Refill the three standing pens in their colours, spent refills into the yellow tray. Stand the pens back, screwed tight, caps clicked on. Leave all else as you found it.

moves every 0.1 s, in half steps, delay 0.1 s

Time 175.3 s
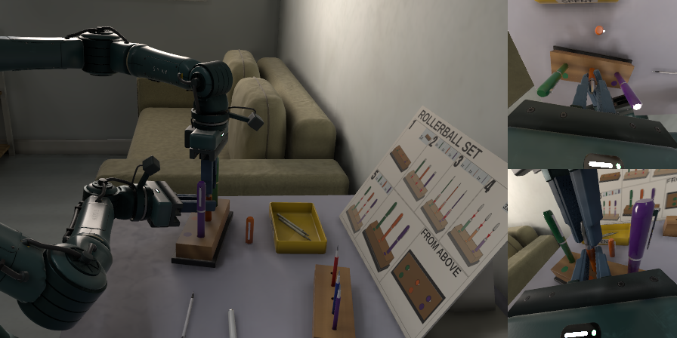C523 R484614483588519544545500411013e445596384 L482608480499600500483500402023e421552524

L500500500500492500500
L500500500500454498500
L500500500502410499500
L500500500502390500500
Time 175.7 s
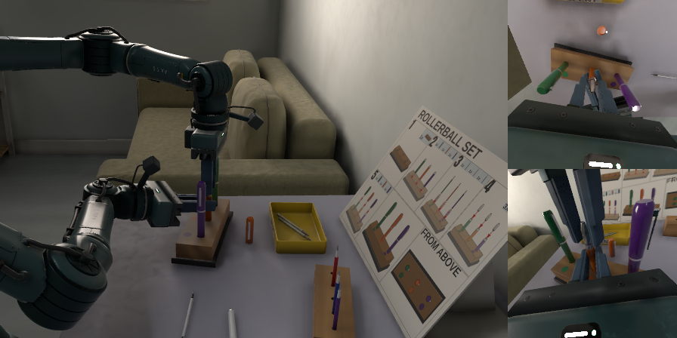C523 R484614483588519544545500411013e445596384 L482608480500600500505500400023e421552524

L500500500500386500500
L500500500500384498500
L500500500500384498500
L502500499500386500500
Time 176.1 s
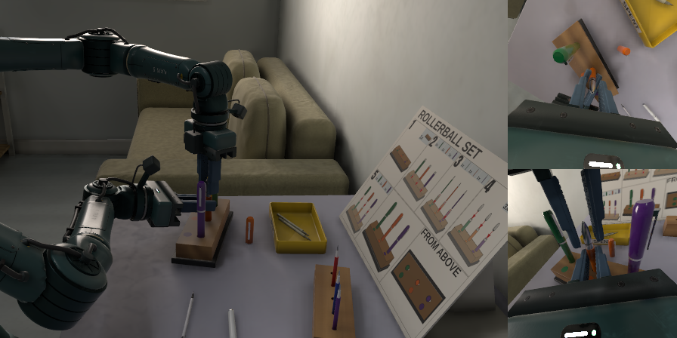C523 R484614483588519544545500411013e445596384 L482608480500600501577501436023e421552524

L502500500500386500500
L500500500500384500500e502496499
L500500500502384499500
L500500498502384499500
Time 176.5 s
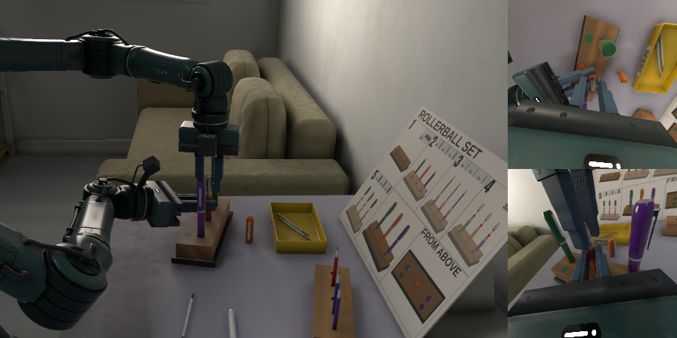C523 R484614483588519544545500411013e445596384 L482608480499600500599501515023e421552524

L500500498500386498500
L500500500500386500500
L500500500500384500500
L500500500500384500500
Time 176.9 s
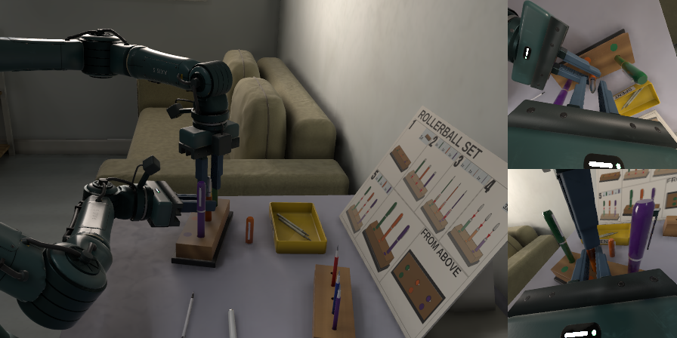C523 R484614483588519544545500411013e445596384 L482608480499600500555500583023e421553524

L500500500502386499500
L500500500502386499500
L499500498500384500500
L500500500500384500500
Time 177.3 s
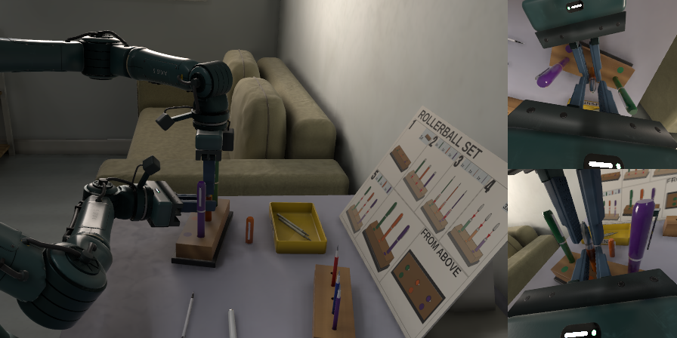C523 R484614483588519544545500411013e445596384 L482608480500600501476499597023e421554524

L500500500502384500500
L500500500502386499500
L500500500500386498500
L500500500500384500500
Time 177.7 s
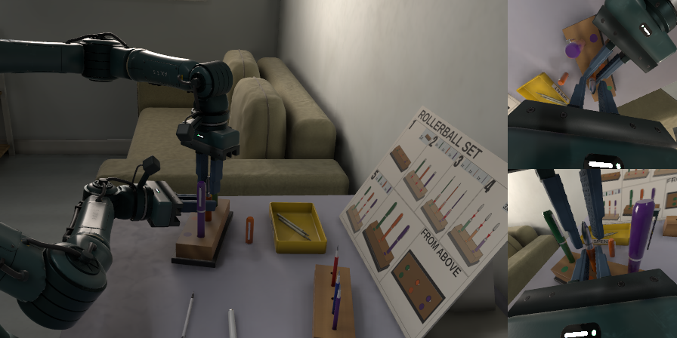C523 R484614483588519544545500411013e445596384 L482608480500600501412499547023e421555524

L500500500500384500500e502498499
L500500500502386500500
L500500500500394498500
L500500498500430498500
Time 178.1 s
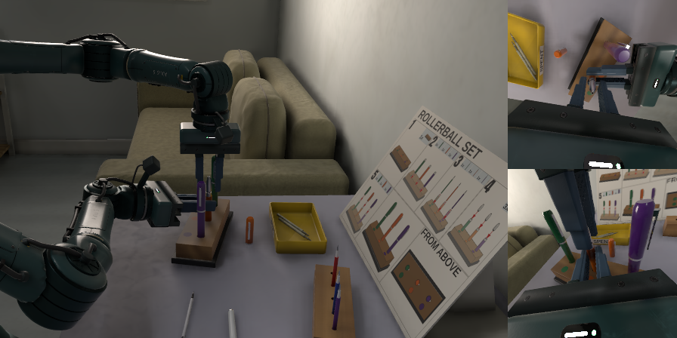C523 R484614483588519544545500411013e445596384 L482608480499600501406500466023e421555523

hold
hold
hold
L500500500500500502477
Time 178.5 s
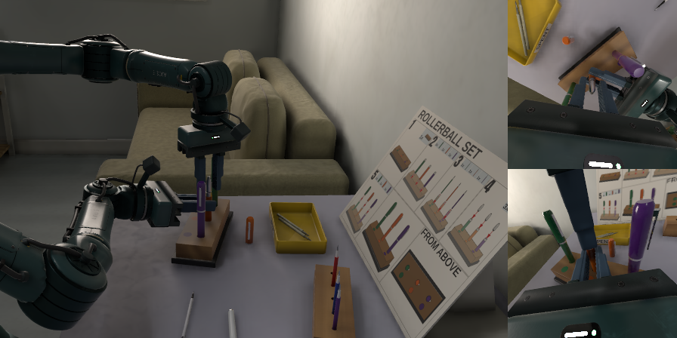C523 R484614483588519544545500411013e445596384 L482608480500600501415500447023e421555523

hold
L500500500500500500500
hold
hold
